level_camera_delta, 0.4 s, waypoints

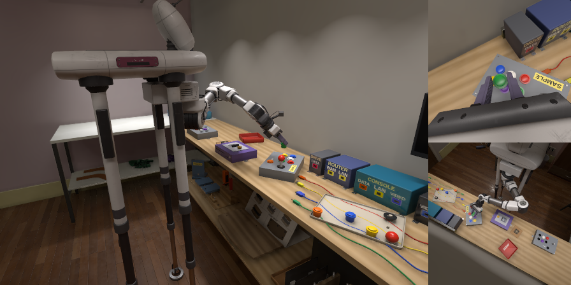R 350 384 1176, 68 73 11, 16 0 -99, 31. Base. Camera 525, -1 31 95, 100 3 0

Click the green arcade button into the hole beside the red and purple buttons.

R439500641500473500469 B500500500
